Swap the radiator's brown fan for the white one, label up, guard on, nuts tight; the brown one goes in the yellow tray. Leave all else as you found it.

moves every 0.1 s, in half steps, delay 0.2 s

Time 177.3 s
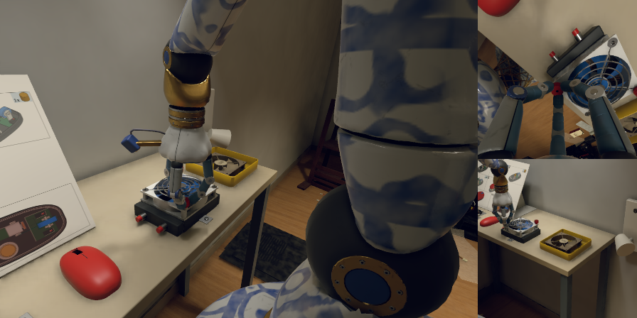C522 R482567356500600500540500592013t500485646i513507646m489509646e520452306

R500498500502620501500
R500498500502618501500t500511495i485494492m511487492
R499498502502620501500t500509496i487497494m507488494
R499498502500620500500t500510495i484497492m509487492
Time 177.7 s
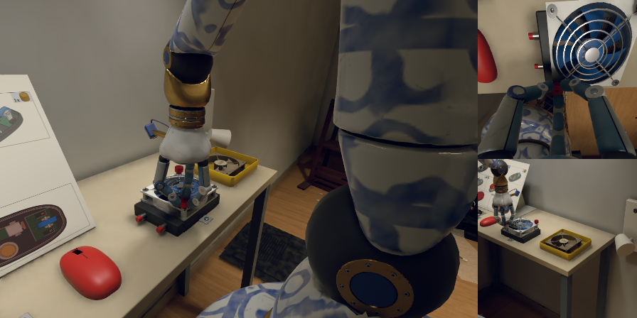C522 R482567356500600500596500527014t500485646i514505646m489509646e519452305

R502498501500618500500t500512494i481497491m512488491
R500498500500592500500t500510495i484501493m510486492
R500498500500546500500i484504494m509484492
R500498500500512500500t500512494i481504492m510482490
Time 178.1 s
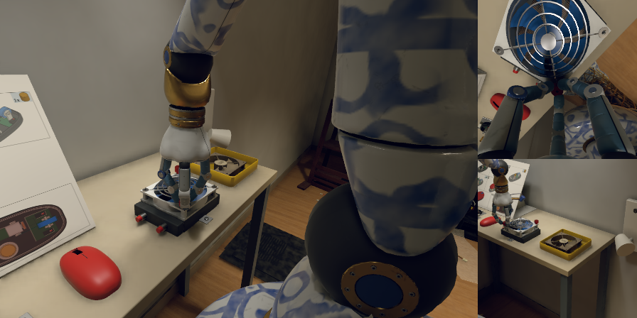C522 R482567357500600500585500448014t500485646i514501645m489510646e519452305

Rt500513493i479503491m512480489
Ri479504491
Rm511479489
R501498498i478505491
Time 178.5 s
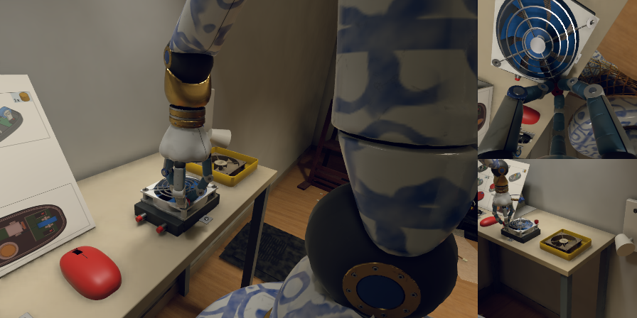C522 R482567357500600499583500444013t500486645i514502645m489510646e519452305

R501496498
Ri478506491m511478489
hold
hold
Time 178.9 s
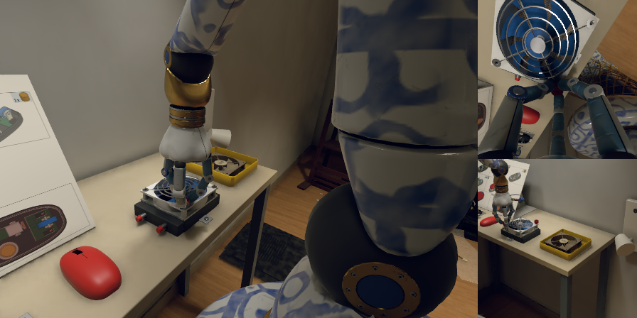C522 R482566357500600500583500444013t500486645i514502645m488510646e519452305

Rt500506497i489501496m508491495
R499492497t500501500i500499500m501500500
R499478497t500499500i501500500m500501500
R500458500t500500499i499500499m500499499
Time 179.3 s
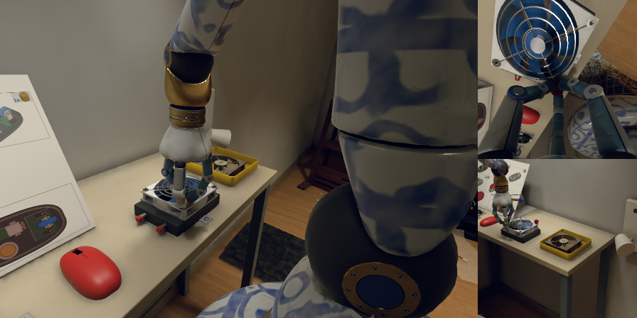C522 R482566357500600499583500444015t500485646i515502646m488510647e519452305

R501430503t500499500i500501500m499500500
R499410511t500492501i506507501m493503500
R495410535t500486501i511511501m487505500
R491426557501500498500t500482501i515512501m484507501
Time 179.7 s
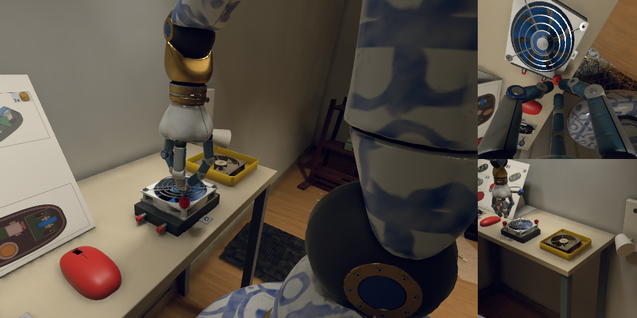C522 R482552357499600500583501444018t500483646i515504646m486510646e528451301

R489448561t500485500i514510500m485507500
R494468550i510507500m490505500
R496486531t500496500i505504500
R499494513
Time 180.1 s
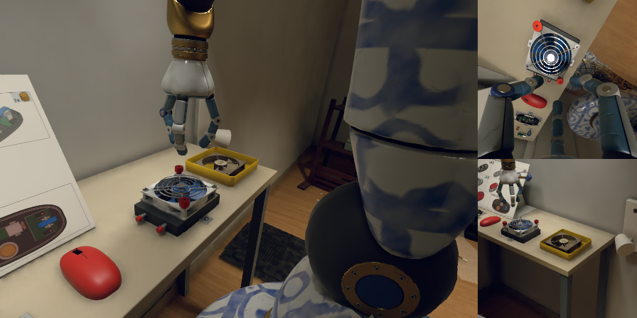C522 R480540369500600500583500444056t500464646i531517646m469518646e523452304

hold
hold
hold
hold
hold
